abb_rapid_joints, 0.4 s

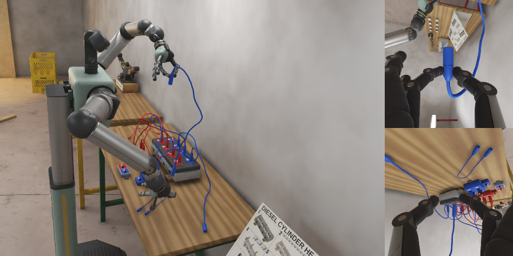R joints 68 120 -105 115 -31 34 -54, 282 -477 180, 40 56 -73, -80 60 1, 34, tips 0 -26 144, 23 102 129, 0 25 146, -23 103 129. L joints 139 8 -85 94 -39 29 42, 365 -271 682, 8 -76 -65, 99 11 0, 11, tips 0 14 145, 23 -77 145, 0 -15 145, -23 -78 145. Torso joints 885. Base. Camera -190 -1623 1026, 42 82 -38, 90 -42 9
T_ROB_R: MoveAbsJ [67.5,119.6,-104.6,114.6,-31.1,34.0,-54.1], vmax, fine, tool0;
T_ROB_R: g_MoveTo 34.0;
T_ROB_R: Set_thumb [0.0,-26.4,144.4];
T_ROB_R: Set_index [23.0,102.5,128.9];
T_ROB_R: Set_middle [0.0,25.3,146.3];
T_ROB_R: Set_ring [-23.0,103.1,128.6];
T_ROB_L: MoveAbsJ [139.0,7.8,-84.7,94.3,-38.6,28.7,42.1], vmax, fine, tool0;
T_ROB_L: g_MoveTo 11.1;
T_ROB_L: Set_thumb [0.0,14.2,144.8];
T_ROB_L: Set_index [23.0,-77.0,145.2];
T_ROB_L: Set_middle [0.0,-14.6,145.5];
T_ROB_L: Set_ring [-23.0,-77.6,145.2];
Set_torso [884.6];
Set_base [0.0,0.0,0.0];

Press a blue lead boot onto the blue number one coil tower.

T_ROB_R: g_MoveTo 34.1;
T_ROB_R: Set_index [23.0,102.6,128.8];
T_ROB_R: Set_middle [0.0,25.2,147.0];
T_ROB_R: Set_ring [-23.0,103.6,128.9];
T_ROB_L: MoveAbsJ [139.0,7.8,-84.7,94.4,-38.5,28.7,42.0], vmax, fine, tool0;
T_ROB_L: g_MoveTo 0.2;
T_ROB_L: Set_thumb [0.0,-5.7,134.9];
T_ROB_L: Set_index [23.0,-77.1,145.1];
T_ROB_L: Set_middle [0.0,16.2,127.6];
T_ROB_L: Set_ring [-23.0,-77.5,145.3];
Set_base [0.0,-0.1,0.0];
